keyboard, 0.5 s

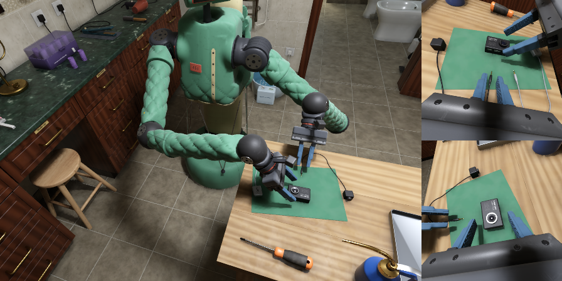R 216 711 444, 64 75 -18, -27 0 -96, 69. L 279 718 548, -23 67 -71, -95 0 32, 21. Camera 753, -5 73 68, 100 7 0

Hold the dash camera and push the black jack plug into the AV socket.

R> d11 f19 s3 x3 L> a2 f14 s4
